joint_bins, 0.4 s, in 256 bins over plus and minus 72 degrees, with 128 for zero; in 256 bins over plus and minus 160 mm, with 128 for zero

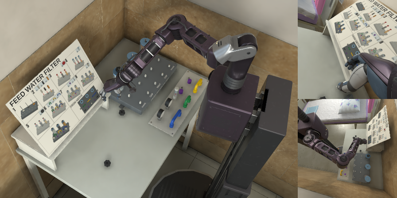R joints 81 41 -110 103 42 -43 62, 522 -91 172, -1 0 -100, 91 42 0, 46, tips 12 10 104, 20 69 105, 5 68 106, -9 34 55, -18 32 50. Torso joints 783. Base. Camera 128 797 1475, 14 -58 -80, -94 -32 7

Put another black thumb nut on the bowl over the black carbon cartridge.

127 127 128 128 127 128 128 146 128 128 128 128 128 128 128 128 128 128 128 128 128 128 128 128 128 128 128
